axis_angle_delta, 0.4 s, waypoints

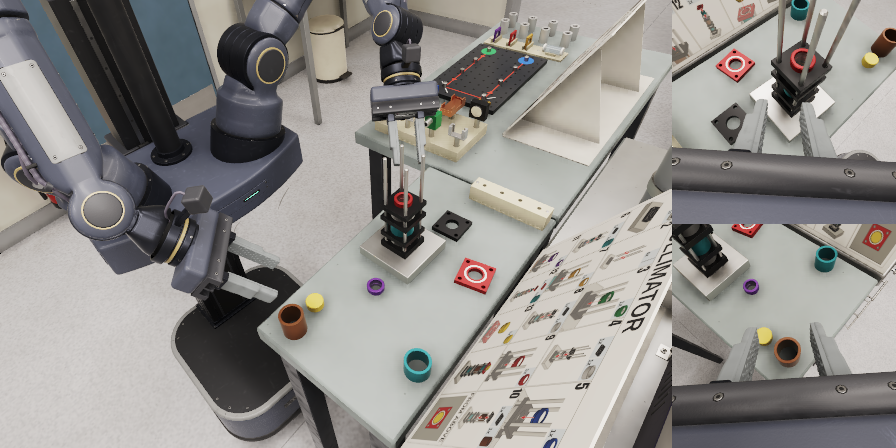R 459 -73 142, 47 56 -68, 77 -64 1, 48. L 436 245 152, 57 -49 -66, -65 -76 0, 30. Base. Camera 834 -220 630, -56 41 -72, 67 74 -9

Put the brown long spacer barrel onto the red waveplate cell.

right position: 0.1 0.0 -5.4
left position: 0.9 11.1 -1.5; rotation: 0.36 0.48 0.80 7.1; gripper: 6.2
base: 0.0 0.0 0.0
